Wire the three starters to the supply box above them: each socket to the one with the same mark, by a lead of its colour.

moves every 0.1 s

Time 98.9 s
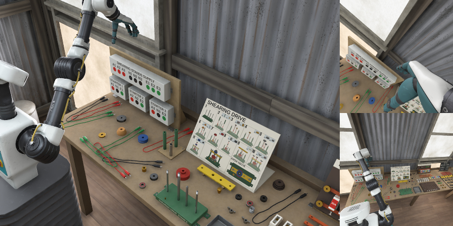C536 R444669637500600500564500577096t515488623i521606624m504606625r487607622l472604602e398671565

R498499499
Rm500498500
Ri498500500m500481499r500489501l500498501
Ri496500500m500456485r500458494l502476507
Ri495500500m502445462r502437467l506446496
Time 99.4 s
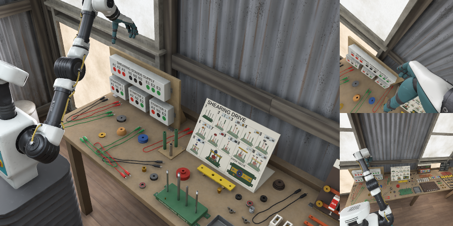C536 R445669637500600500564500577086t515488623i518605624m504572617r487577620l473589608e398671565

Rm502459456r503449447l507439468
Ri498500500m502482469r502477457l505461455
Rl501489465
Rm500499494r500500496l500500486
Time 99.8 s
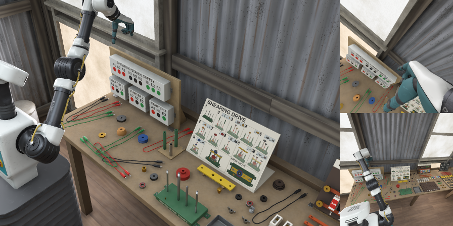C536 R445669637500600500564500577072t515488623i516605624m506543579r490540571l478538564e398671565

Rm500500495r500500498l500502495
Rr500500498l500501497 B500499501
Rr500500498 B499496502
Rr500500498l501500498 B497491504
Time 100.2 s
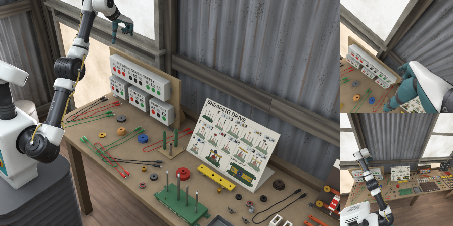C536 R444669637500600500564500577072t515488623i515605624m506544574r490540569l478539561e398671564

Rr500500498 B496486507
B495482510
Rr500501499 B494478512
Rr500501499 B493474514
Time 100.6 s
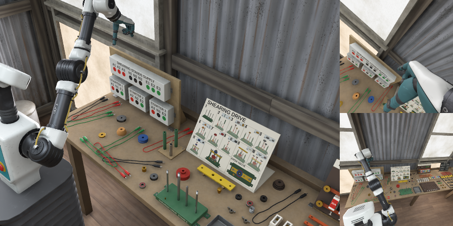C536 R446669634500600500562500578072t515488623i515605624m506543574r490540567l479539560e401671560

B492469516
B491466518
B490462520
B489459522
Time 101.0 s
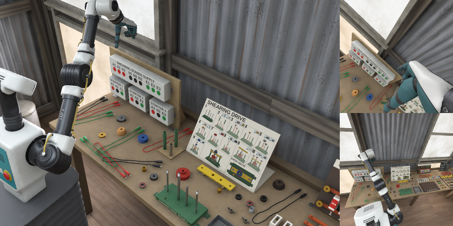C536 R448669627500600500558500582072t515488623i515605624m506543574r490540566l479539560e408671551

B488456523
B488454524
B488451526
B487448528
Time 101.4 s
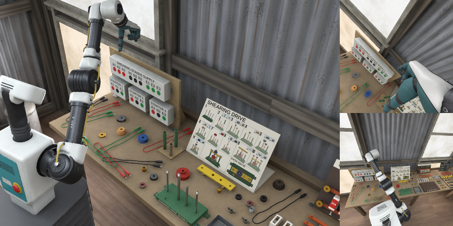C536 R453669618500600500551500586072t515488623i515605624m506543574r490540566l479539560e418671540

B486446528
B486445528
B486445529
B486444530
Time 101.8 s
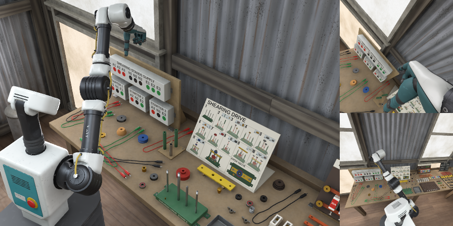C536 R459669608500600500545500589072t515488623i515605624m506543574r490540566l479539560e431671528

B485443531
B485443530
B486445529
B486445529
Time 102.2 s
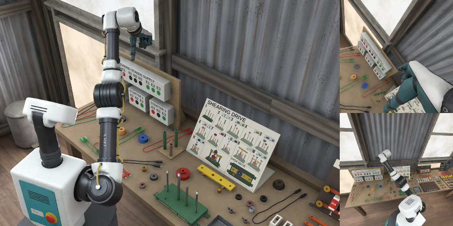C536 R467669598499600500536500593072t515488623i515605624m506543574r490540566l479539560e445671516

B487446528
B487448528
B487450526
B487452525
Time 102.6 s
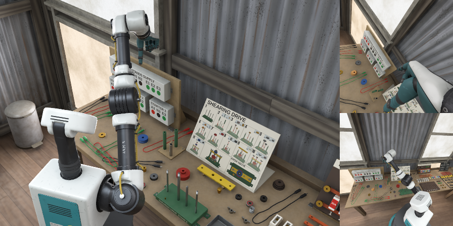C536 R474669590500600500528500596072t515488623i515605624m506543574r490540566l479539560e458671507

B488454524
B489458523
B490461521
R497499500 B491464519
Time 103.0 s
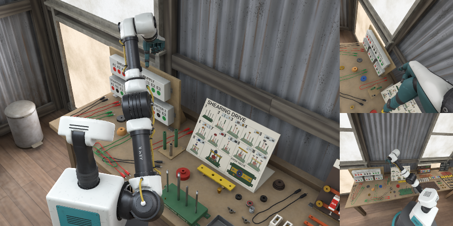C536 R480669584500600500522500598072t515488623i515605624m506543574r490540566l479539560e470671500

B492468517
B492472515
B493477512
B495480510
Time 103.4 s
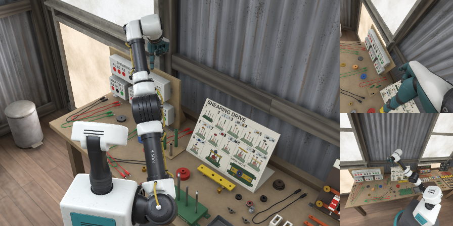C536 R484669581499600500518500598072t515488623i515605624m506543574r490540566l479539560e479671495

B496485508
B497489506
B498494504
hold
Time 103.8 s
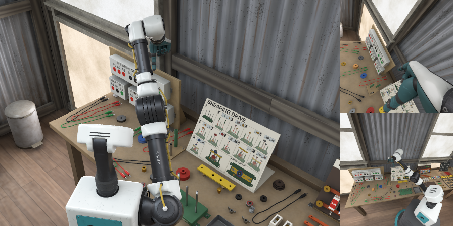C536 R486669579499600500516500599072t515488623i515605624m506543574r490540566l479539560e482671494

hold
R507501499499502500500t500503501i500497501e505506506
R519505499498505500500t500512501i500489501
R538512500496510501500i500489501
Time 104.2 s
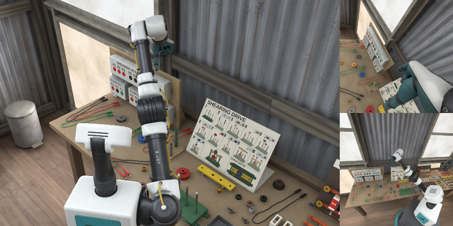C536 R489670580500600499519501598066t515492624i516601625m506543574r490540566l479539560e484673496

R548516501495512502500t500512500i500487497
R546516500496511503500t500509496i500487489
R536513499498509502500t500511489i500486483
R529512499498508502500t501512483i501489486
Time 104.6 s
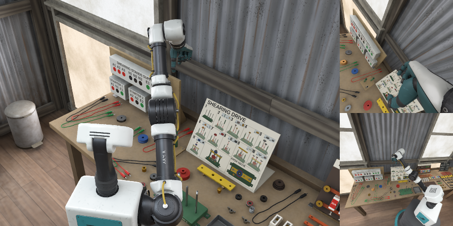C536 R508677580495600494535508593037t516510618i516579611m506543574r490540566l479539560e492677500

R528512499498508502500t501509486i501490493
R529511498498508502500t501512492i501491498
R529512498499508502500t501510497i501495500
R530513498499507503500t499501499i500498499
